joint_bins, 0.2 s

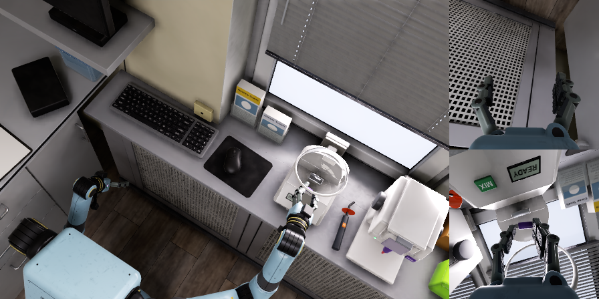R joints 86 44 93 49 -85 16, 721 -466 976, 93 10 -34, -1 96 26, 33. L joints 25 0 144 0 -112 15, 497 242 577, 57 0 -82, -22 96 -15, 104. Torso joints 66. Camera 89 -415 2329, 40 18 -90, 52 -85 7

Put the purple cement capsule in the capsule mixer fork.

129 120 114 124 146 114 58 128 128 128 128 128 128 255 128
